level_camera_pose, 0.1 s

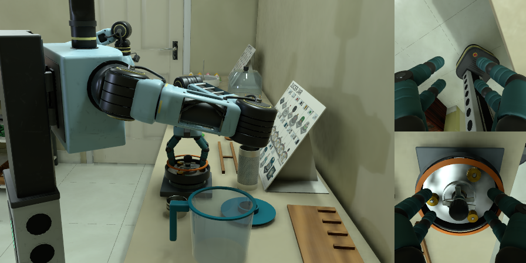R -19 435 1069, 0 100 0, -100 0 0, 73, tips 18 -45 131, 19 44 131, -19 44 131, -19 -45 131. L -271 306 1442, 0 100 0, 85 0 -53, 42, tips 18 29 131, 19 -29 131, -19 -29 131, -19 29 131. Base. Camera 521, 1 31 95, 100 -2 0
R495609517500600500400500500073t500500500i500500500m500500500r500500500 L432577610500600500585500447042t500500500i500500500m500500500r500500500 B500500500

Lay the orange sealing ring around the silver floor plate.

R495609517500600500400500500112t502475494i500535489m500539487r500469491 L432577610500600500585500447043m500499500
